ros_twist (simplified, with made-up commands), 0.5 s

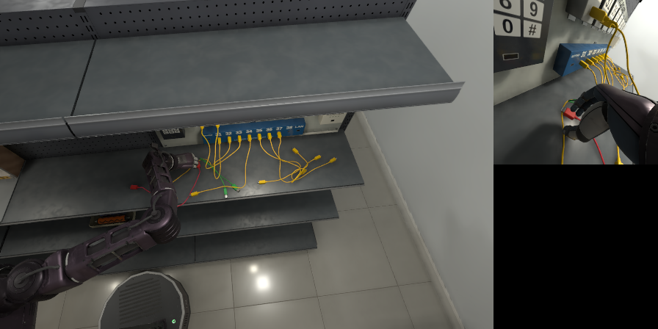R 453 -544 1108, 29 1 -96, 10 -99 2, 26, tips 12 20 105, 18 58 105, 3 59 105, -11 59 102, -23 61 92. Base. Camera -126 -645 2001, 48 -13 -87, -28 -96 -1

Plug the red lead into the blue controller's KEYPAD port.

twist: {linear: {x: -0.011, y: -0.049, z: -0.011}, angular: {x: 0.05, y: 0.02, z: -0.15}}
gripper: {position: 0.026}
thumb: {thumb_x: 0.000, thumb_y: 0.000, thumb_z: 0.000}
index: {index_x: 0.000, index_y: 0.000, index_z: 0.000}
middle: {middle_x: 0.000, middle_y: 0.000, middle_z: 0.000}
ring: {ring_x: 0.000, ring_y: 0.000, ring_z: 0.000}
little: {little_x: 0.000, little_y: 0.000, little_z: 0.000}
cmd_vel: {linear: {x: 0.000, y: 0.000}, angular: {z: 0.000}}
